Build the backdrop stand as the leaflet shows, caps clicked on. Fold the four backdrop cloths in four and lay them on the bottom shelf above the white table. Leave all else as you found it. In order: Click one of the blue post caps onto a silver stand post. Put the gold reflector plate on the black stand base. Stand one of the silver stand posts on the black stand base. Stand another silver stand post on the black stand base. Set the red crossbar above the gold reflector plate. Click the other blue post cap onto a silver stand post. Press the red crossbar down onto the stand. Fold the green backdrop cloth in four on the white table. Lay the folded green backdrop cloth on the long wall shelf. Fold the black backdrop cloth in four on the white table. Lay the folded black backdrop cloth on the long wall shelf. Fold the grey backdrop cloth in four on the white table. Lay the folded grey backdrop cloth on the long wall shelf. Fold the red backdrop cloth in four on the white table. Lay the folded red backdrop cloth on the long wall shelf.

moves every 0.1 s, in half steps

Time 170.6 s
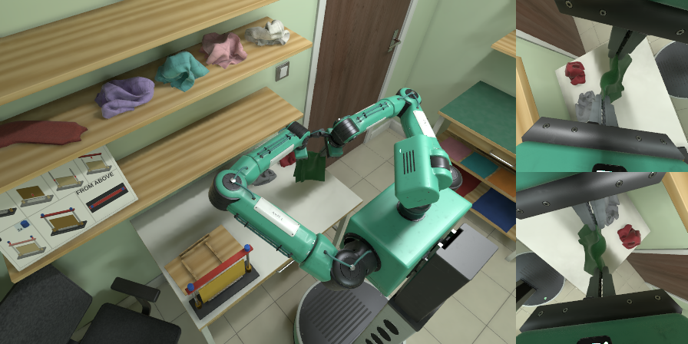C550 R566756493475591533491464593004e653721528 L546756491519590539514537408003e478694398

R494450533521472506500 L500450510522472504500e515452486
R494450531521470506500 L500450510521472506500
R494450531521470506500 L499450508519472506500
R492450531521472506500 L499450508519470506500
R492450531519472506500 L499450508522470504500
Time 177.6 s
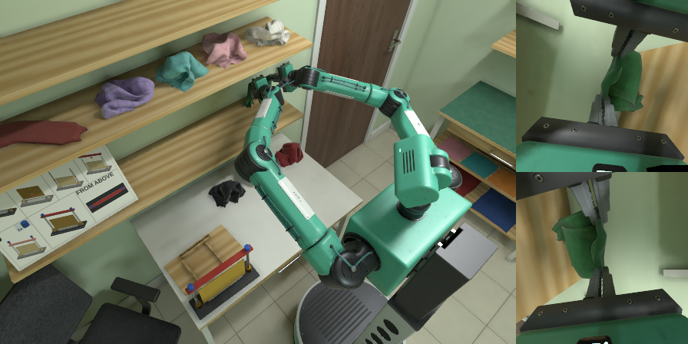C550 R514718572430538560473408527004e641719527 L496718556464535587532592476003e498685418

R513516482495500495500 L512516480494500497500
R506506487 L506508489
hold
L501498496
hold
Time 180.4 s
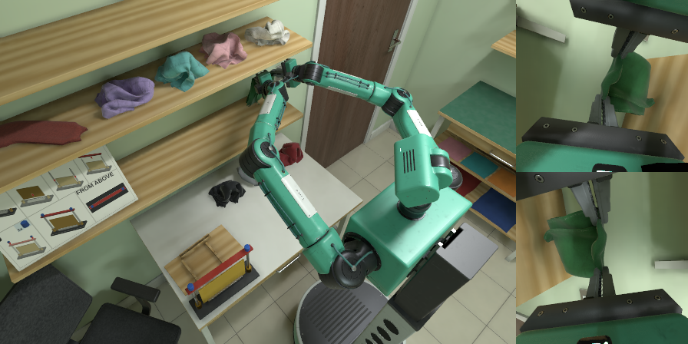C550 R517713576429537561474407526004e644719527 L500714560464533587530593478003e501685421

R517500497498500498500 L517502497498500498500e516500511
R509498497 L509498497e509504508
hold
hold
hold
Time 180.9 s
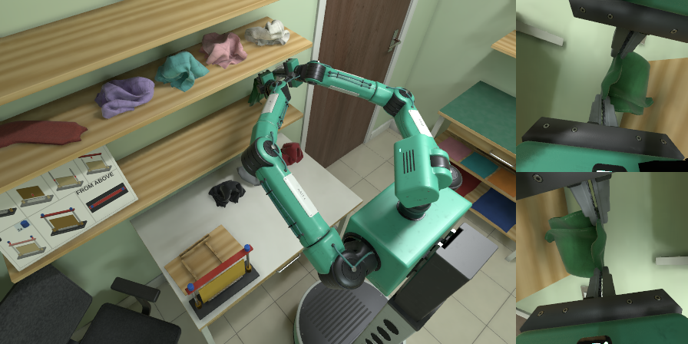C550 R519714577430538560473407526004e646719527 L501714561464534587531592477003e503684421

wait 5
R501498494500500500500 L499498494
R507502485498500498500 L507502485498500500500
R515506474496500497500 L513506474496500497500
R523512464495500495500 L523514462493500495500
R528518456491500492500e520500502 L527522454491498492500
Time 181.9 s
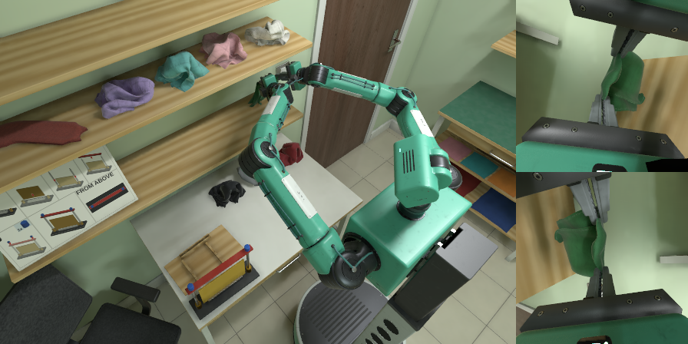C550 R523716571431541559471409529004e649719528 L505717555465538586533591474003e501683419

R529526454489500492500e520500502 L526528456491498492500
R526532458489500492500e518504501 L524534460491500492500
R521540463491500492500e516506501 L521542465489500492500
R516542466491500492500e514508501 L516542468489500492500
R513534472493500495500e506510501 L513534472491500494500
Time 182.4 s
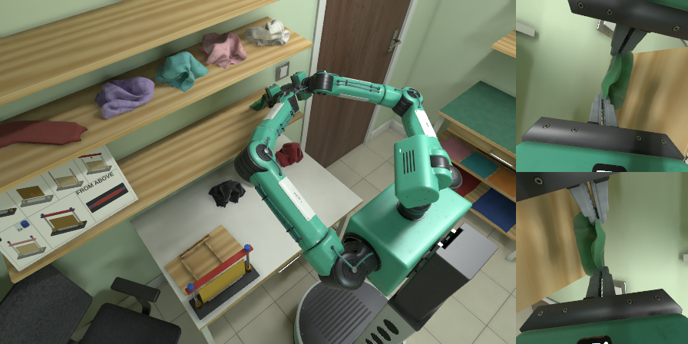C550 R529726562434551555465414537004e655720528 L511726546468547582539586467003e498682415

R510524479495500495500 L510524477495500495500
R506510487 L506512487
hold
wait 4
R499496496
hold
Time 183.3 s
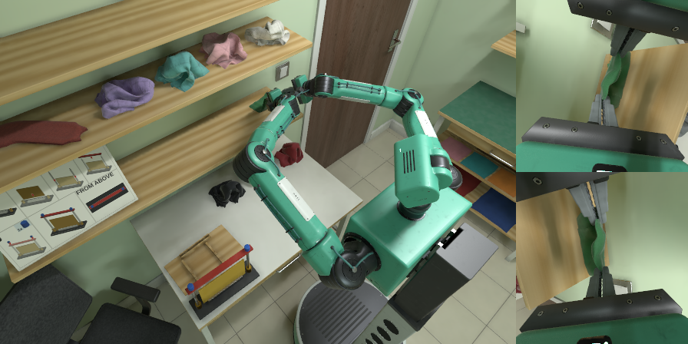C550 R530728561435552554464415538004e656721528 L512729545468549581540585465003e497682414

R498496498
hold
hold
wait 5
R504506491498500498500 L502506490498500498500
R507514485496500497500 L507516485496500497500
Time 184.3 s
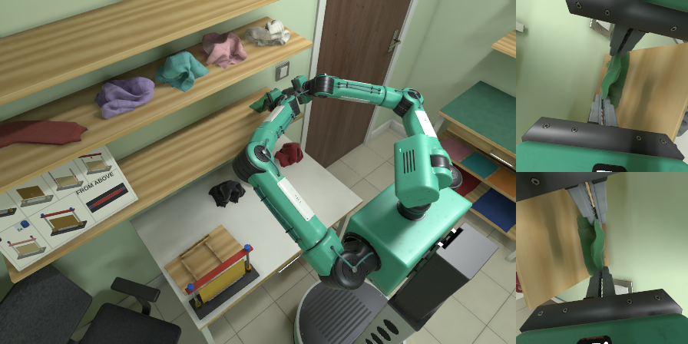C550 R530729560435553554463416539004e656721528 L512730544469549581541584465003e497682414

R512526480495500495500 L512526480494500497500
R514532476493500495500 L514532476493500495500e498506502
R515534472493498495500 L515536474493500495500
R515532472493498495500 L515536474493500495500
R514532476493500495500 L513534474493500495500
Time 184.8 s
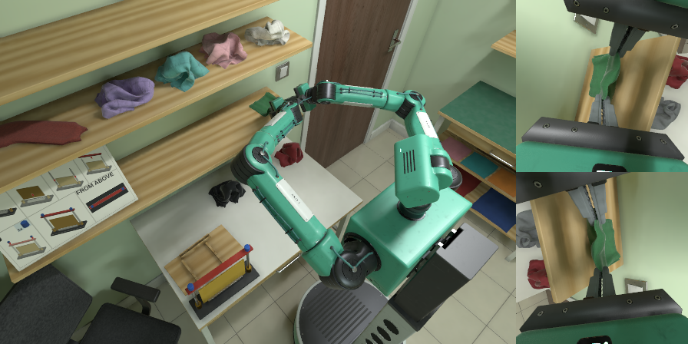C550 R534738554437559550460420544004e659724528 L516739539471555578544580460003e495683413

R514530478495500495500 L513530476493500495500
R512528480495500495500 L510528479495500495500
R509524481495500495500 L511524482495500495500
R507518485 L507518485
R504512487496500497500 L504512489496500497500
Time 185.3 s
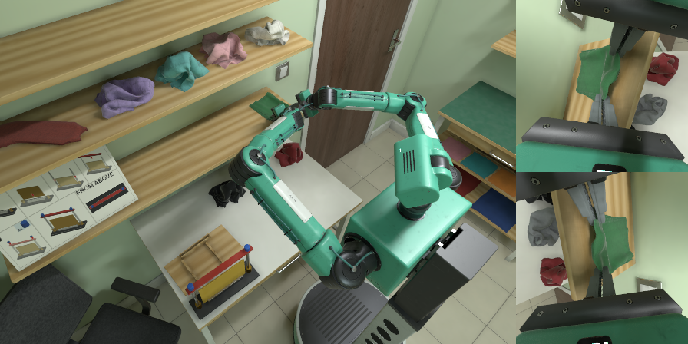C550 R536744551439563548457423547004e661726528 L519745535473559576547577457003e493685413

hold
R501500496 L501500494
hold
R501498496
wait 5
R501498496500500500512 L500498498500500500513
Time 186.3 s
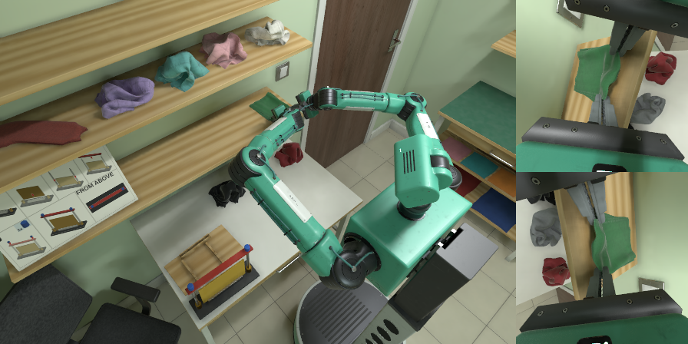C550 R537745550439564547457424548004e661726528 L519746534473560575547576456003e493685413

hold
hold
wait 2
R503496492 L504498491e504496501
R509496485 L509498483
R516494477 L517494475
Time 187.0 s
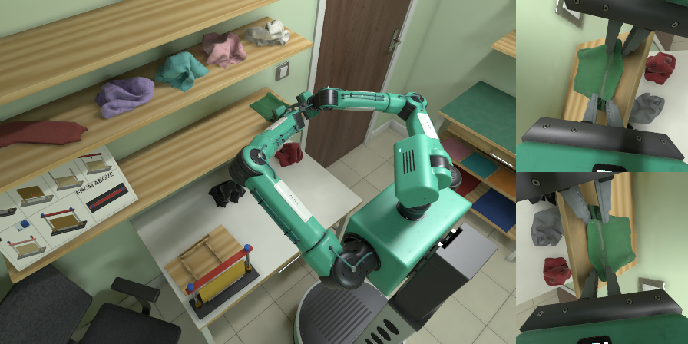C550 R538745549439564547457424548016e662726528 L520746533473560575547576456016e494684413

R522494469 L520494469
R525492466 L523494465
R525490464500500498506 L523494462500500500505
R534484459498500498500e521488498 L523486451498500498500
R543478455496500497511e531480496 L521478439497500495508
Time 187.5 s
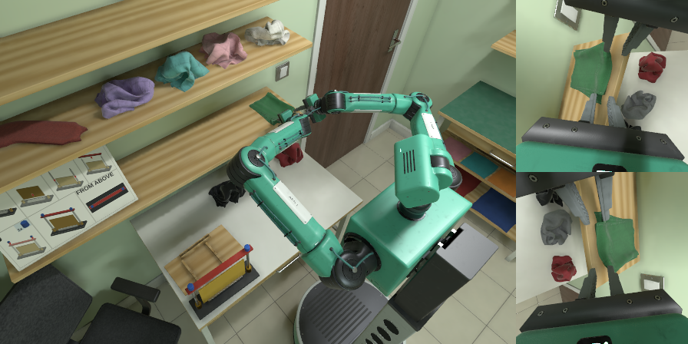C550 R545743541440565547456424548022e668725528 L526744524474561575548576456021e492681409

R548472450495500495500 L521472429495498495500e491470460
R550472450495500495500 L521474427493500495500e493472460
R540470459495500495500 L517472440494500497500
R530484471 L512486455494500497500
R515490484 L504490476
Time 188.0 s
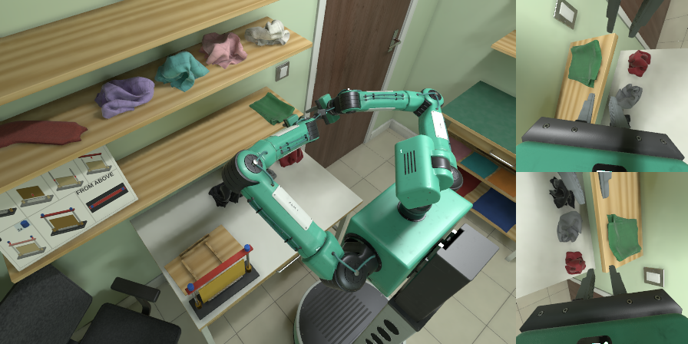C550 R556737531442568545454427551028e675720526 L531738509476565572550572452028e490674399

R505496493498500500503 L499496492498500498503
hold
hold
hold
hold
L501498496
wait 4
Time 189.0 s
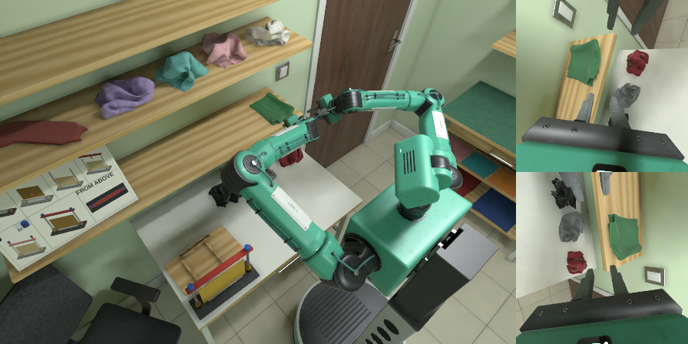C550 R556737530442569544454428552031e676720526 L531738508476565572551571452031e490674398

L492516486498500502500
L482534476494500501503
L470558464488502500500e478520488
L464572455484504499503e472524485
L461580448484504501500e468530484
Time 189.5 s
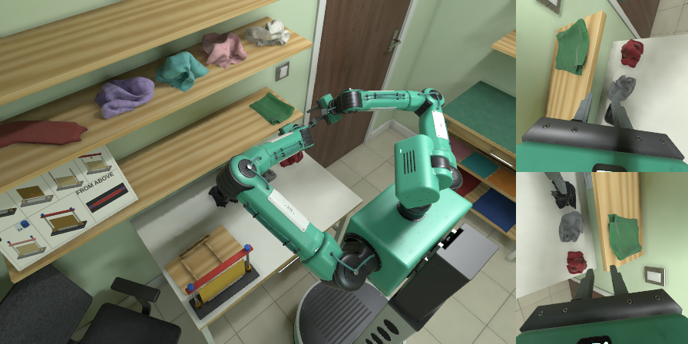C550 R556737530442569544454428552031e676720526 L526749502477571567550568446036e485677396

L461580448484504501500e470532484
L462582450482504501500e472532485
L462580452482504501504e474534487
L460580460484502501500e477536494
L459580470486500499500e480536498
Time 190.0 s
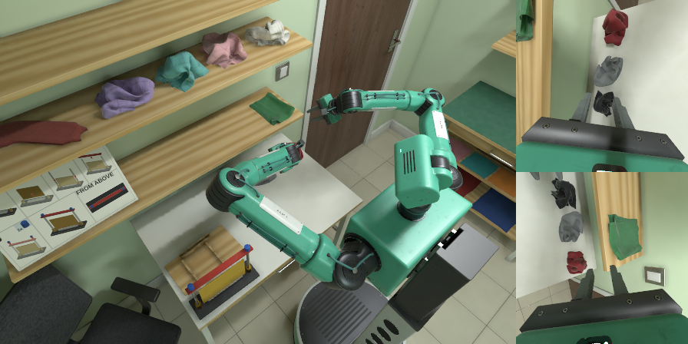C550 R556737530442569544454428552031e676720526 L517768491479579557547560435040e478685391

L456578484488498500500e484540507
L456578494490498500500e489542516
R500498498 L457578500490498500500e483560515
L459578503490496500503e477576512
L455578500492496501500e483570513
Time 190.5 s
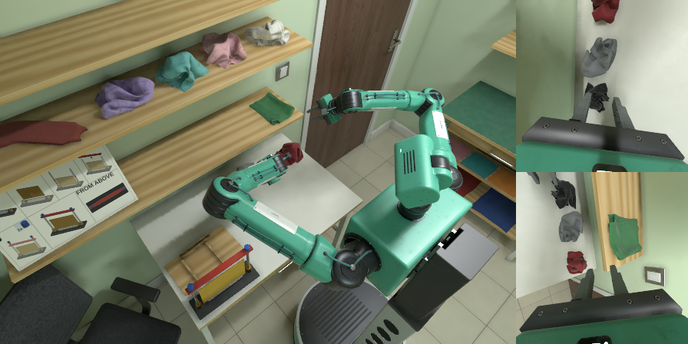C550 R556737530442569544454428552031e676720526 L504792489478585547549551429043e474699394

L455576500492496501500e491558515
L457576500492498501500e488572510
L459576503490498500500e490574510
L455576502492496501500e499560518
L457574502492496501500
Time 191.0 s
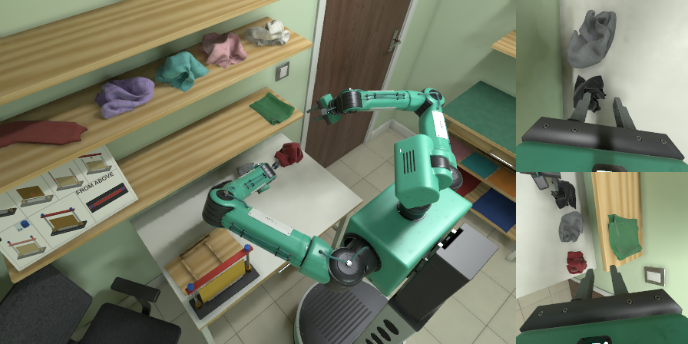C550 R556737530442569544454428552031e676720526 L493812490477589539551545427043e471715396

L465560500494498501500
L478542500496498501500e502542511
L490520498e498530500
L496506497
L500498498500500500500
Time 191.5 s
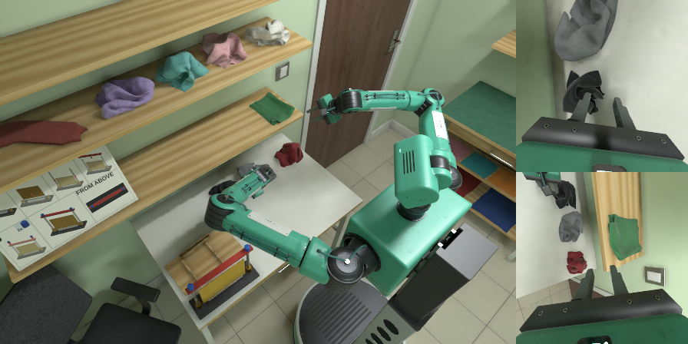C550 R556737530442569544454428552031e676720526 L487823490476590535552543426043e471723398

hold
hold
hold
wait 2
L500498500
hold
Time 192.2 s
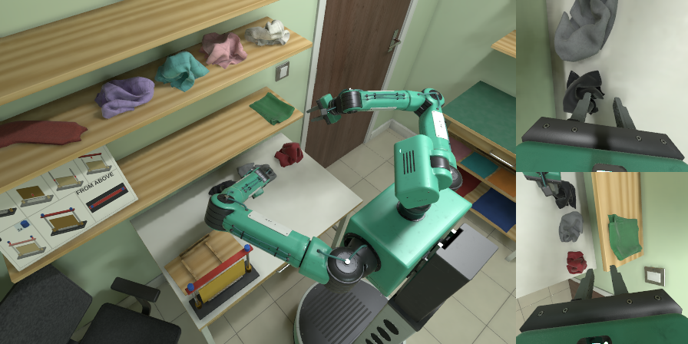C550 R556737530442569544454428552031e676720526 L487823490476591535552542426043e471723398

L500498498
hold
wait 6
L490500500500500500505
L477502504500500500512
L464504510
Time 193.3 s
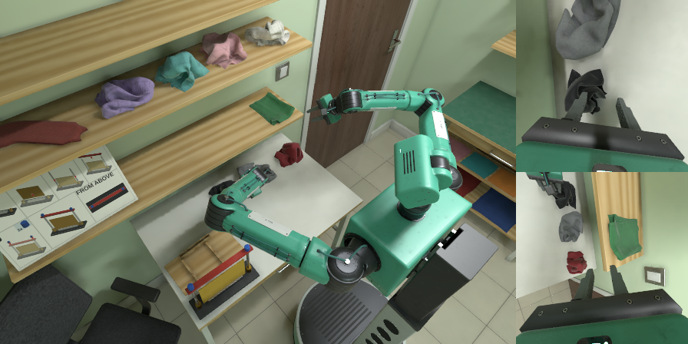C550 R556737530442569544454428552031e676720526 L484823491476591534552542426055e471723398

L455506512500500500505
L453512512
L459516513
L472522511502500500500
L480526511e509518516
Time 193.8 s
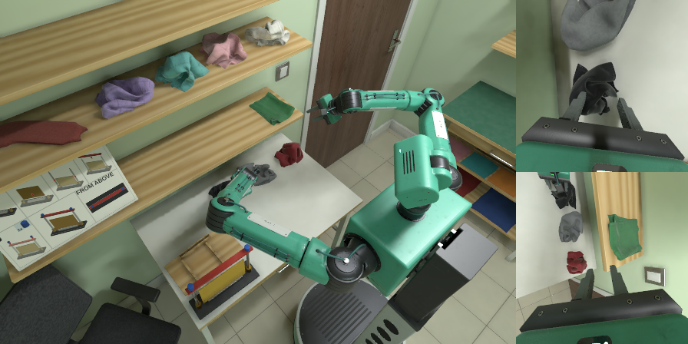C550 R556737530442569544454428552031e676720526 L474828494476591535552542426060e471727398

L486532510
L490530510
L493528507
L493518505
L496508501
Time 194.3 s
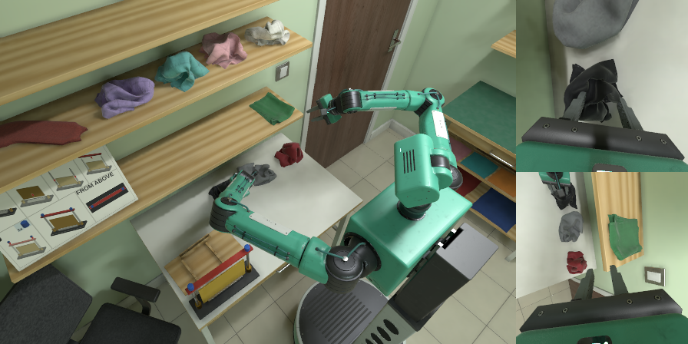C550 R556737530442569544454428552031e676720526 L471836497476591535552542426060e473732401

hold
hold
L502498498500500500460
L502498498500500500460
L500498498500500500460
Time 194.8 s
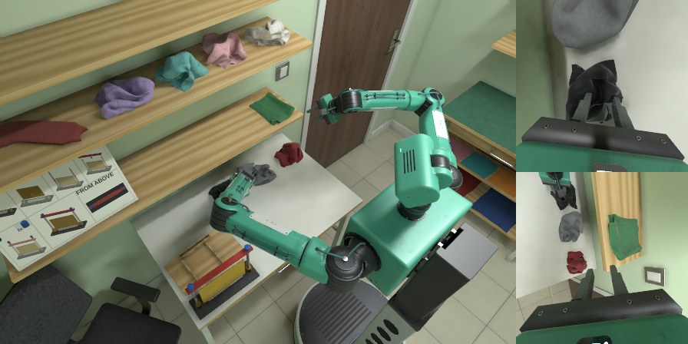C550 R556737530442569544454428552031e676720526 L471836497476591535552542426028e473733402

L500498498500500500461
hold
hold
hold
hold
R503500496504494499500 L508488491
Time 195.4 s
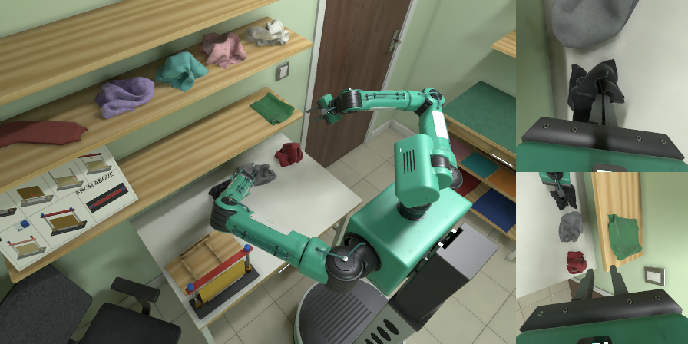C550 R556737530442569544453428551031e676720526 L471836497476591534552542426002e473733402

R503504494510490500503 L515476484
R505508493516484501500 L527460476
R507512493520480502503 L534450470
R509512494522478502500 L536444468
R509512494524478502500 L536444470e493460484
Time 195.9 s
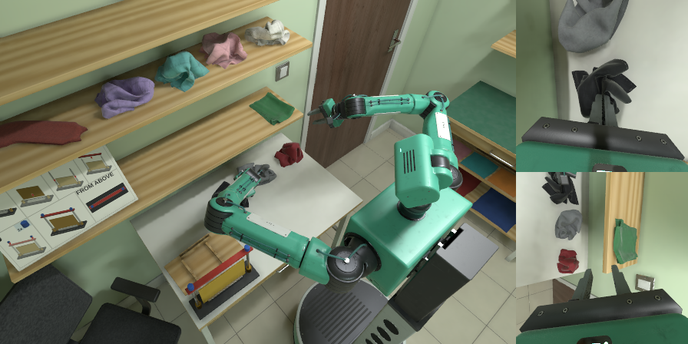C550 R558740529435561545447421531037e682723525 L479824491475590535552543426002e470725396

R507514493524480502500 L534446470
R507516493522478500504 L536446470
R508518491522478500500 L534444472502500500500
R508518489524478502500 L533442477504500503500
R508522487526476503500 L530440481505500505500
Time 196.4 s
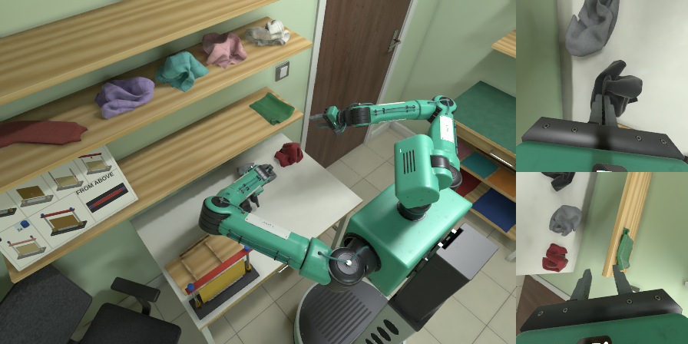C550 R560745528425551543445417502041e690727523 L487809485474589537551545427002e468716391

R510524488526474501500 L529436485509500506500e500466488
R511526486526474501500 L526434489511500506500e501464486
R509526485526474503503 L526436489511500508500e502466488
R509528483526474503500 L526436489511500508500
R509528483526474501500 L528434489511500508500
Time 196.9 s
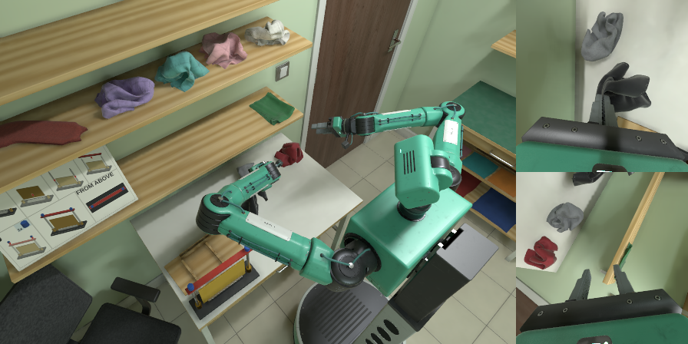C550 R562752525415540535449420470044e699732519 L494792482468584545548555431002e468706386

R511530484526476501500 L526434489511500506500
R509528483524476502500 L526434489511500506500
R509528483524474502500 L526434489511500508500
R509530483526474501500 L526434489511500508500e509464496
R511530486526476501500 L526434489511500508500
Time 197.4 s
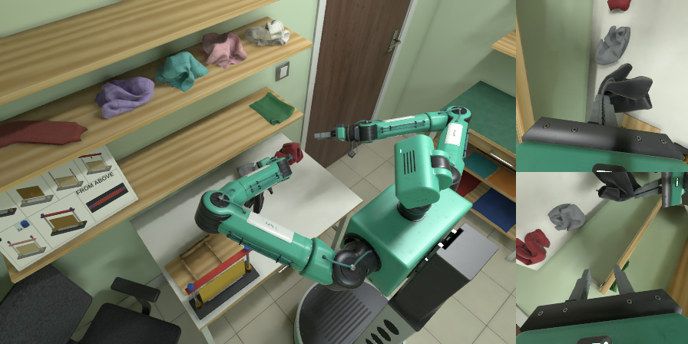C550 R564761521408533523460430441044e707734515 L501775480463576553544564437002e469698383

R509530483526474501500 L526434489511500508500
R509530481526474503500 L526434489509500506500
R508528481526474503503 L524430492511500506500
R508528481526476501500 L519424495511500508500e514462492
R506528479526476501500 L518420499509500508500e516458493
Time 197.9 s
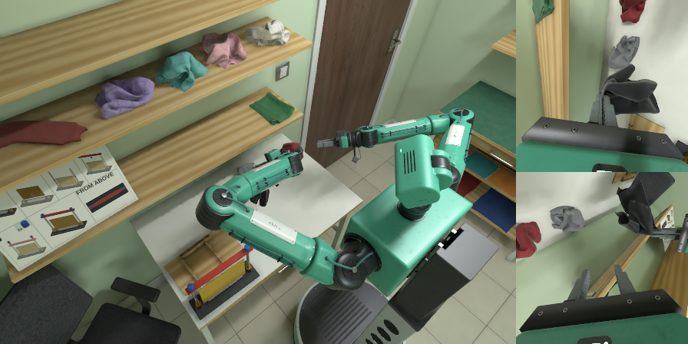C550 R567769517404528509477447419047e710735513 L507757478458569560539573444002e472689380

R506530479526474501500 L516416501509500506500e516458489
R504530478526474501500 L516416503509500506500
R504530478526474503500 L513416504509500506500
R504530478526474503500 L514416503509500506500
R504532478526476501500 L514416503511500506500e518464489
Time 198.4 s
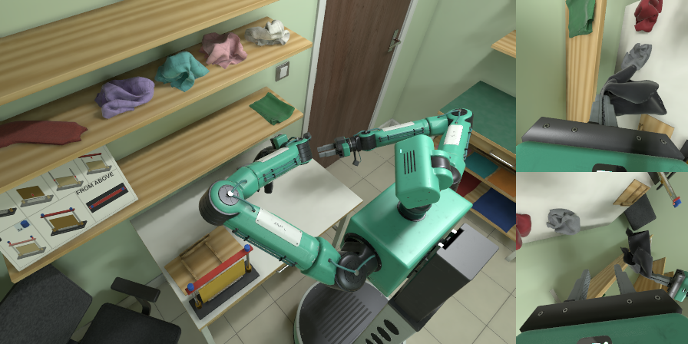C550 R568777512404526493498468405047e710735513 L511735480455562565535579449002e476679377

R504530478526476501503 L514414503511500508500e520462489
R504530476526474501500 L514414503509500506500e520464489
R504530476526474501500 L514414503509500506500
R504530478526474501500 L514416503511500506500
R506530481524476500500 L514418501511500506500
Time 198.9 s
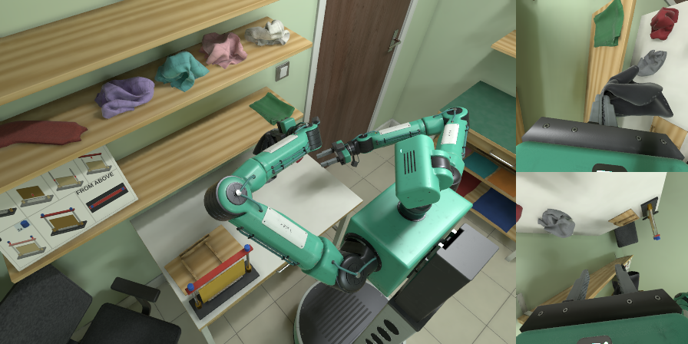C550 R569785507407529479518489402050e707735515 L514716481452554569531584456002e481670374

R505524485520480502500 L510432500507500505500
R503518486516486501500 L508450499505500505500e515480497
R502510490508492499500 L504474499e511486498
hold
hold
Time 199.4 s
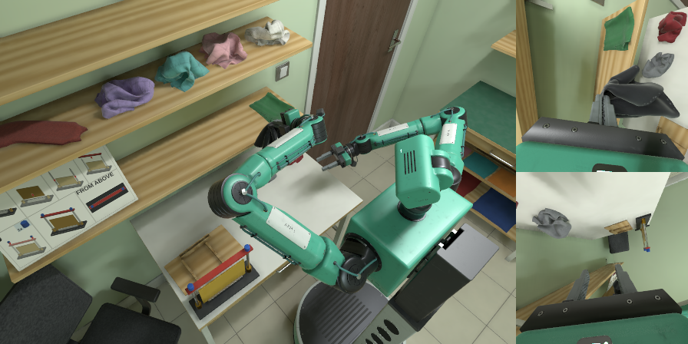C550 R570789505409531472529500404050e705735516 L516705482450550571529586459002e484665373

hold
hold
hold
L499498496
hold
hold
